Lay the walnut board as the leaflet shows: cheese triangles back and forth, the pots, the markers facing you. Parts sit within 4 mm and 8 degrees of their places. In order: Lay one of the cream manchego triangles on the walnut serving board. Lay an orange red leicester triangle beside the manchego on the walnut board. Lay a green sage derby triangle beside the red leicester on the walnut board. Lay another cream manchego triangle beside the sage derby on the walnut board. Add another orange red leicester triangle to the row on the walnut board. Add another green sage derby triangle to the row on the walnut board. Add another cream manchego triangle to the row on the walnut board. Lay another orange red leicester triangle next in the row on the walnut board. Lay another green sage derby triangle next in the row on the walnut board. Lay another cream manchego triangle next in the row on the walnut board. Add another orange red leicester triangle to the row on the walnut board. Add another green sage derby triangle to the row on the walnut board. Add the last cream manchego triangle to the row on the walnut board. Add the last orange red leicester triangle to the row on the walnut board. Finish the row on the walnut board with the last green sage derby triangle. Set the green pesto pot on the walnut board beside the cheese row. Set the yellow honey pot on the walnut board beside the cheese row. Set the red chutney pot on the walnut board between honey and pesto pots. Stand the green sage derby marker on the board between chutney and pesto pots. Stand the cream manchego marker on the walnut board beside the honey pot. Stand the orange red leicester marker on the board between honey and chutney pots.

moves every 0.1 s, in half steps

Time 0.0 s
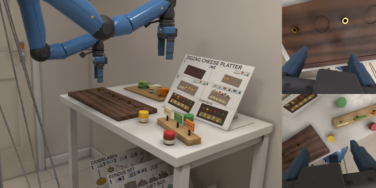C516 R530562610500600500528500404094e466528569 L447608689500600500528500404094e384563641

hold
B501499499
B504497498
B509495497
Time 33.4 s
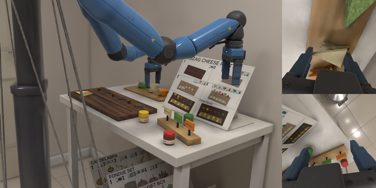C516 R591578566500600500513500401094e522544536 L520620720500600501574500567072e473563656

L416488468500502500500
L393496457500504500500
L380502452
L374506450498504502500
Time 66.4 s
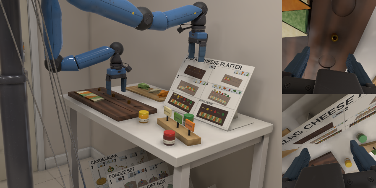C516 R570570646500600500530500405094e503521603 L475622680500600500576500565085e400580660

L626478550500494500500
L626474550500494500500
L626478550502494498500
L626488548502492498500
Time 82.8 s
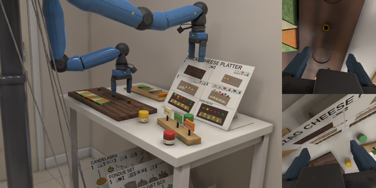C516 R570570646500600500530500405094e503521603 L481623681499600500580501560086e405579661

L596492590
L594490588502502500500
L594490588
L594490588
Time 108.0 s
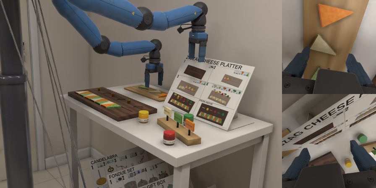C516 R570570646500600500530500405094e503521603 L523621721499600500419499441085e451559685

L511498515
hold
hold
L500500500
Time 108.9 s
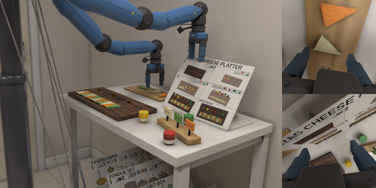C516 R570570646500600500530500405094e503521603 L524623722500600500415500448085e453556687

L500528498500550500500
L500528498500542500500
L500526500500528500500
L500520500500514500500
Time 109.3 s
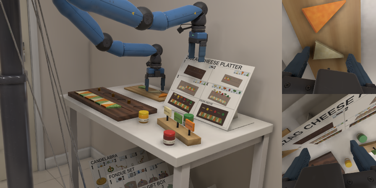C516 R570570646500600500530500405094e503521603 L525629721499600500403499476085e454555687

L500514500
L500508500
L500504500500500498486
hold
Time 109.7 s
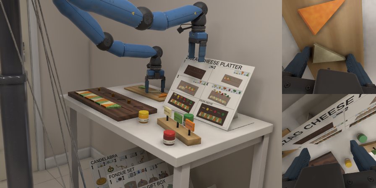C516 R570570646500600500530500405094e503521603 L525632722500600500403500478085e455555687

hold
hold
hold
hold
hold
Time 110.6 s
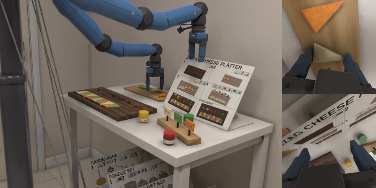C516 R570570646500600500530500405094e503521603 L524626721500600500403500474072e453556686

L486456477500474500500
L479466463500460500500
L470482448500442502500
L464494436500426502500
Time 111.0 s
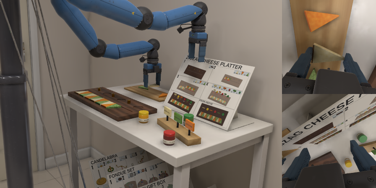C516 R570570646500600500530500405094e503520603 L519620712500600500419500441072e447563681

L459500427500412500500
L454500417500404500500
L452500413498402500500
L450500413498400500500
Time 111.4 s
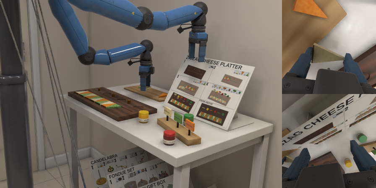C516 R570570646500600500530500405094e503520603 L509620694500600500479500402072e435571671

L450502413498398500500
L452502413498398500500
L452500415498400502500
L454500417498402502500
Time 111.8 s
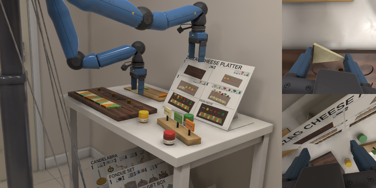C516 R570570646500600500530500405094e503520603 L498620675500600500553500415072e422576664

L454500417498404500500
L454500417500404500500
L454500419500404500500
L455502421498406500500
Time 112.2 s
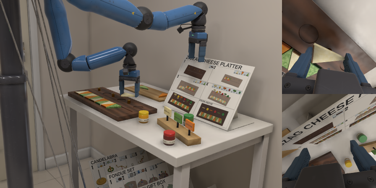C516 R570570646500600500530500405094e503520603 L488620657500600501596500472072e411579660

L455502421498408500500
L457504423498408500500
L461508428498416500500
L466512438498428500500
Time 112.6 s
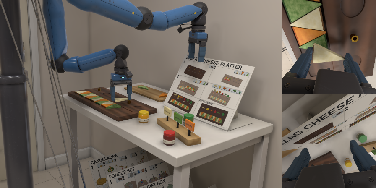C516 R570570646500600500530500405094e503520603 L479621641500600500593500537072e403579659

L475512454498444500500
L482512467500460500500
L489510479500476500500
L495506490498488500500
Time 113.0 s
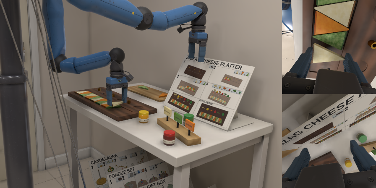C516 R570570646500600500530500405094e503520603 L475624635500600500580499560072e401580659

L498502496
hold
hold
L500500500
L500508500
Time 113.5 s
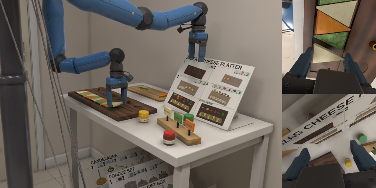C516 R570570646500600500530500405094e503521603 L475624634500600500580500561072e400580659

L498516500502500502500
L498518500
L500516500
L498512502
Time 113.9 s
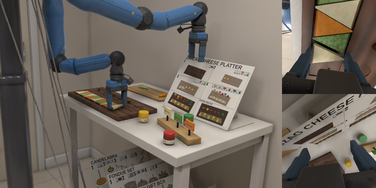C516 R570570646500600500530500405094e503521603 L475628634499600501580500561072e400580659

L496510502
L496506502
L498502500500500500513
L498500500
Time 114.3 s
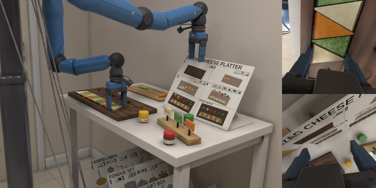C516 R570570646500600500530500405094e503521603 L475629635500600501580500561072e400580659

hold
hold
hold
L500494500
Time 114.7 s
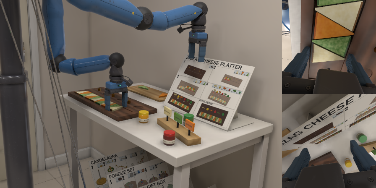C516 R570570646500600500530500405094e503521603 L475629635499600501580500561085e399580659

L502488502500502500500
L506478506500508500500
L511470513500518500500
L524476526500532500500
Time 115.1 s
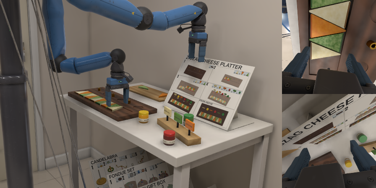C516 R570570646500600500530500405094e503521603 L477624637500600500585500552085e401580659

L537486542500548500500
L550494555500566500500
L561498566500580500500
L565500574500590500500
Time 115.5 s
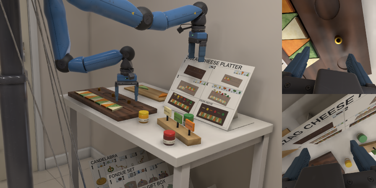C516 R570570646500600500530500405094e503521603 L488623650500600500600500501085e409579658

L569498577500596500500
L570496579502596498500
L570496579502596498500
L569496577502596500500
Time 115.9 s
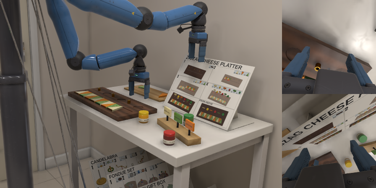C516 R570570646500600500530500405094e503521603 L504623667500600500575500434085e423576661

L571496577502596500500
L572496579500596498500
L570494579500596498500
L569494577502596498500
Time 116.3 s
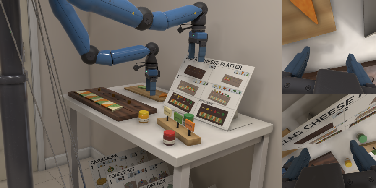C516 R570570646500600500530500405094e503521603 L519622685500600499512499401085e439570668

L567496574502592500500
L563496568502584500500
L554496560500574498500
L541496545500558498500
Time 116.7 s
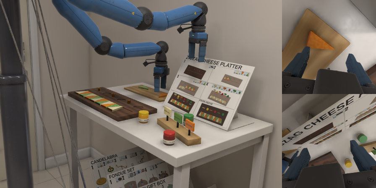C516 R570570646500600500530500405094e503521603 L532622699500600499454499411085e454559676

L528496530502540500500
L517498517502524500500
L509498507500510498500
hold
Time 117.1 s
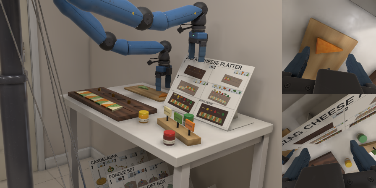C516 R570570646500600500530500405094e503521603 L535621703500600499440499420085e460553679

hold
L500500498502500500500
hold
L500500500500500500500
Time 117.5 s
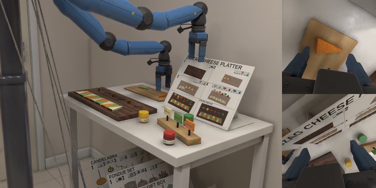C516 R570570646500600500530500405094e503521603 L536621703500600500440500420085e460553679

hold
hold
L498506500
L498514498
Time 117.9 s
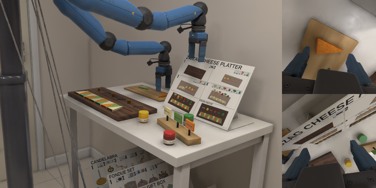C516 R570570646500600500530500405094e503520603 L535623703500600500440500420085e460553679

L498522498
L498526496
L498528498
L498526498
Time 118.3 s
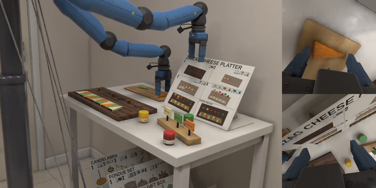C516 R570570646500600500530500405094e503521603 L535629702500600500440500420085e460553679

L498520500
L500514500
L500508500
L500504498500500500486
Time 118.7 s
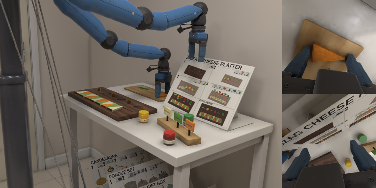C516 R570570646500600500530500405094e503521603 L535631702500600500440500420085e461552679

hold
hold
hold
hold
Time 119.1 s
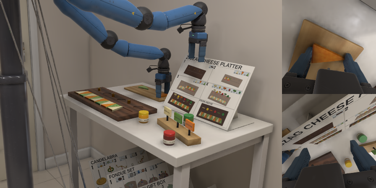C516 R570570646500600500530500405094e503521603 L535632702500600500440500420072e461552679

L498494500
L496486498
L489470489500502500500
L480460473
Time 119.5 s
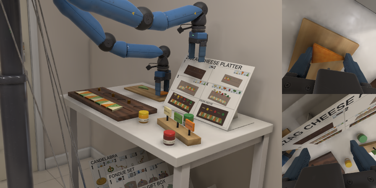C516 R570570646500600500530500405094e503520603 L534627701500600500439500420072e459554678

L465466452500504500500
L447478429500508502500
L432488410500510502500
L423496401500510500500
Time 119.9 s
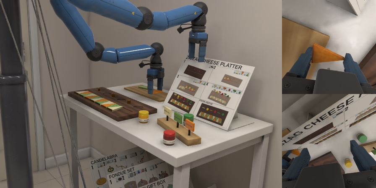C516 R570570646500600500530500405094e503520603 L522622684500600500435500424072e446566670

L419502395500512500500
L419502393500512502500
L421500395498512502500
L421500395498512502500
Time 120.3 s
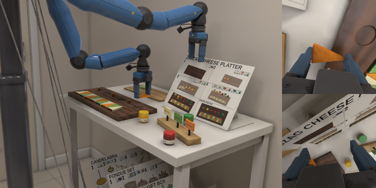C516 R570570646500600500530500405094e503520603 L504622662500600500429500430072e427575661

L419502393498512502500
L419502395498510500500
L423502399500510500500
L427502405500510502500
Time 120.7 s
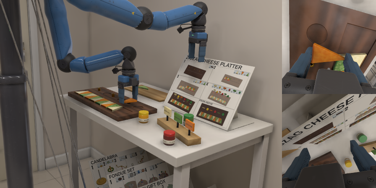C516 R570570646500600500530500405094e503520603 L487623639500600501423501436072e412579657

L441504422498510502500
L456508443
L474506466498504500500
L487504483
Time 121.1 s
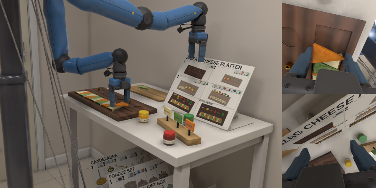C516 R570570646500600500530500405094e503520603 L479624629500600500420500439072e406579657

L495502492
hold
hold
hold
L500506500
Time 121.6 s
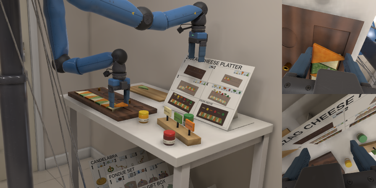C516 R570570646500600500530500405094e503521603 L479624628500600500420500439072e405579657

L500514500
L498518500
L498518500
L498514502
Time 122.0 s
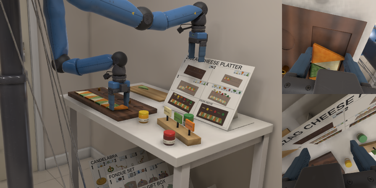C516 R570570646500600500530500405094e503521603 L478628628500600500420500439072e405579657

L498510504
L498506502
L500502500502500500513
L500500500
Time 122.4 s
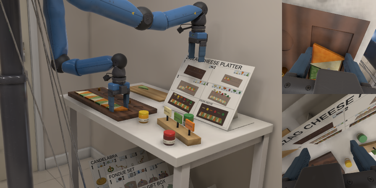C516 R570570646500600500530500405094e503521603 L478629629500600500420500439072e404579657

hold
hold
hold
L500494500
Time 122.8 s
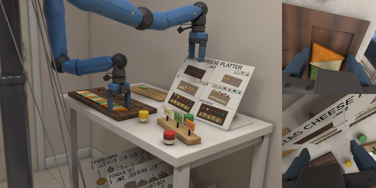C516 R570570646500600500530500405094e503521603 L478629629500600501420500439085e404579657

L500488502
L503478510500496500500
L505470520500492502500
L511476537500482500500
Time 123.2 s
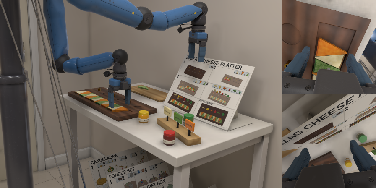C516 R570570646500600500530500405094e503521603 L479624632500600500423500436085e405579657

L516486557500474500500
L519494579500464500500
L527498596500456500500
L530500610500448500500
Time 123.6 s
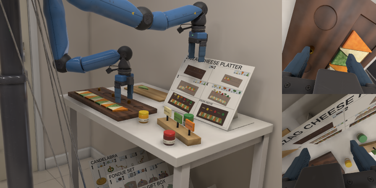C516 R570570646500600500530500405094e503521603 L484623651499600500446499416085e406579659

L532498620500444500500
L534498624502444500500
L534498624502442500500
L536498624502442500500
